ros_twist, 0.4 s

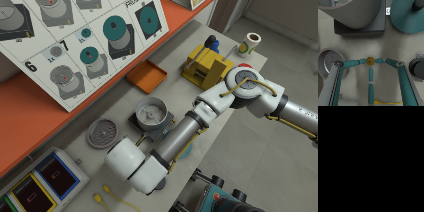R 641 58 42, 16 -14 -98, -78 59 -22, 30, tips 0 -22 200, 18 11 200, -18 11 200. Camera 508 110 725, 20 -40 -89, -84 -53 5

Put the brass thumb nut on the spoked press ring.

twist: {linear: {x: 0.019, y: -0.009, z: -0.005}, angular: {x: 0.25, y: 0.29, z: 0.01}}
gripper: {position: 0.042}
thumb: {thumb_x: 0.000, thumb_y: -0.015, thumb_z: 0.000}
index: {index_x: 0.015, index_y: 0.008, index_z: 0.000}
middle: {middle_x: -0.014, middle_y: 0.008, middle_z: 0.000}
